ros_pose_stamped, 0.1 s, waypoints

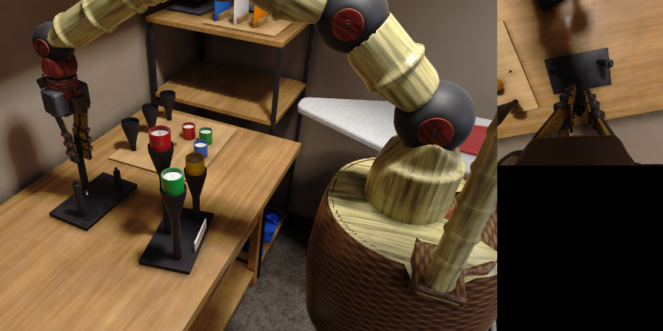R 799 34 146, 0 1 -100, 22 98 1, 16. Base. Camera 141 703 728, 25 -78 -57, -94 -34 5
pose: {position: {x: 0.7994, y: 0.0341, z: 0.1461}, orientation: {x: -0.110, y: -0.994, z: -0.003, w: 0.002}}
gripper: {position: 0.0160}
base: {forward: 0.0000, left: 0.0000, turn_left: 0.000}

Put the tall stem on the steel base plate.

pose: {position: {x: 0.7995, y: 0.0343, z: 0.1351}, orientation: {x: -0.111, y: -0.994, z: 0.000, w: 0.000}}
gripper: {position: 0.0078}
base: {forward: 0.0006, left: -0.0003, turn_left: 0.000}
